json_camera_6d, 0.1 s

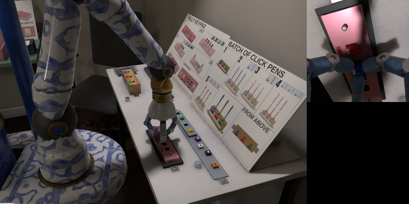R 29 117 899, 2 86 52, 89 22 -40, 13, tips 0 -15 132, 13 7 132, -12 7 132. Camera 596, -2 -86 -52
{"arm": {"position": [0.029, 0.117, 0.899], "rotation": [0.457, -0.465, 0.758, 0.889, 0.222, -0.400], "gripper": 0.013, "thumb": [0.000, -0.015, 0.132], "index": [0.013, 0.007, 0.132], "middle": [-0.012, 0.007, 0.132]}}

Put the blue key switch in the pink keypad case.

{"arm": {"position": [0.029, 0.119, 0.900], "rotation": [0.426, -0.473, 0.772, 0.905, 0.206, -0.373], "gripper": 0.000, "thumb": [0.000, -0.010, 0.130], "index": [0.007, 0.004, 0.128], "middle": [-0.006, 0.003, 0.129]}}
